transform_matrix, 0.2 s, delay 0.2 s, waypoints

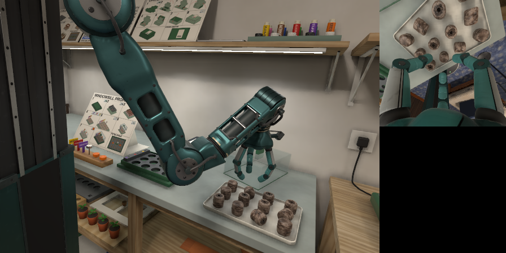R 427 241 135, 0 0 -100, -1 -100 0, 48, tips 0 -33 152, 27 16 153, -28 16 152. Base. Camera 289 -395 421, -9 97 -24, 99 12 7
matrix: 1.000 -0.005 -0.004 0.427 -0.005 -1.000 0.002 0.241 -0.004 -0.002 -1.000 0.135; gripper: 0.048; thumb: 0.000 -0.033 0.152; index: 0.027 0.016 0.153; middle: -0.028 0.016 0.152
base: 0.000 0.000 0.000

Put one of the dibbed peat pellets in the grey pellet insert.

matrix: 1.000 -0.005 -0.004 0.427 -0.005 -1.000 0.002 0.248 -0.004 -0.002 -1.000 0.119; thumb: 0.000 -0.033 0.153; index: 0.028 0.016 0.153; middle: -0.028 0.016 0.153
